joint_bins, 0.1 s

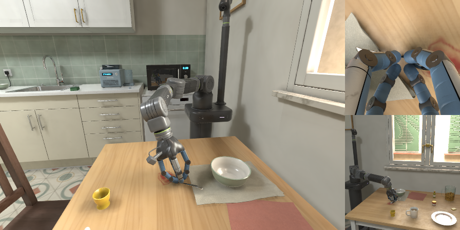R joints 50 87 80 38 121 -77 -23, 664 -259 22, 22 30 -93, -96 -11 -27, 12, tips 0 -14 147, 14 0 147, 0 14 146, -14 0 147. Camera 1134 -324 401, -95 9 -30, 10 99 -2

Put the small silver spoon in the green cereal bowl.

132 128 128 131 128 128 127 21 128 128 128 128 128 128 128 128 128 128 128 128
